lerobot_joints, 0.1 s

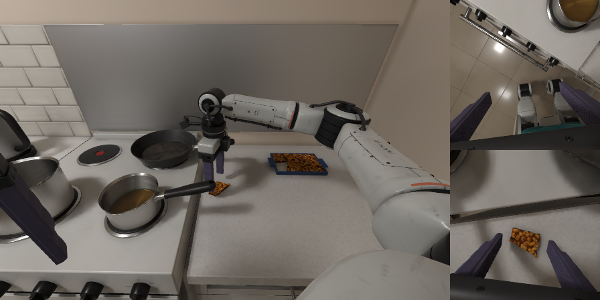R joints 91 52 -86 86 -89 95 1, 515 -320 49, 0 0 -100, 55 -83 -1, 84. L joints 129 30 -96 105 -54 95 -105, 361 95 229, 0 0 -100, 0 -100 0, 128. Torso joints 323. Base. Head -39 32. Camera 140 -57 444, 66 -54 -53, -63 -78 0
{"right_j1.pos": 91.3, "right_j2.pos": 51.8, "right_j3.pos": -86.4, "right_j4.pos": 85.9, "right_j5.pos": -89.2, "right_j6.pos": 94.8, "right_j7.pos": 0.6, "right_grip.pos": 66, "left_j1.pos": 128.9, "left_j2.pos": 29.9, "left_j3.pos": -95.8, "left_j4.pos": 105.2, "left_j5.pos": -54.0, "left_j6.pos": 94.7, "left_j7.pos": -104.9, "left_grip.pos": 100, "t1.pos": 322.9, "forward.pos": 0.0, "left.pos": 0.0, "turn_left.pos": 0.0, "pan.pos": -39.1, "tilt.pos": 31.7}

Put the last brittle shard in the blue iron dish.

{"right_j1.pos": 90.9, "right_j2.pos": 52.0, "right_j3.pos": -86.5, "right_j4.pos": 86.1, "right_j5.pos": -89.4, "right_j6.pos": 94.3, "right_j7.pos": 0.6, "right_grip.pos": 66, "left_j1.pos": 128.9, "left_j2.pos": 29.9, "left_j3.pos": -95.8, "left_j4.pos": 105.2, "left_j5.pos": -54.0, "left_j6.pos": 94.7, "left_j7.pos": -104.9, "left_grip.pos": 100, "t1.pos": 322.8, "forward.pos": -0.1, "left.pos": 0.0, "turn_left.pos": 0.0, "pan.pos": -39.1, "tilt.pos": 31.7}
